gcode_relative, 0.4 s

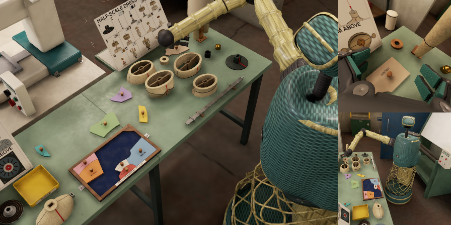R 656 -689 831, -11 -78 -62, -99 14 1, 112. Camera 385 977 2176, 13 -64 -76, -99 -17 -2

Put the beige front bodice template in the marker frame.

G91 G1 X-1.4 Y-1.6 Z-7.0
